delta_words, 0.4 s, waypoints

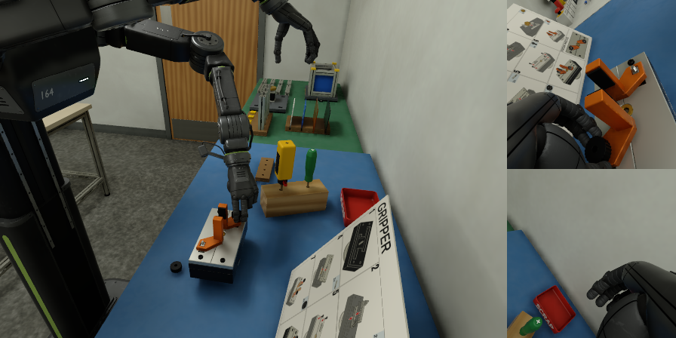R 97 130 726, 1 100 -1, 99 -1 13, 58, tips 12 4 105, 18 74 106, 3 75 106, -11 75 102, -23 77 91. L -27 459 557, 0 100 1, -27 -1 96, 24, tips 13 -23 104, 20 -60 105, 5 -59 105, -8 -33 51, -18 -33 46. Base. Camera 570, 1 51 86, 100 -3 0

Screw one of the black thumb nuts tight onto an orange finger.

R away 1 open 1t500500500i500500500m500500500r500500500l500499500 L left 1 up 1 near 2 tipnear 1 ccw 46 close 1t500500500i500501500m501498500r499500505l500500504 B500500500
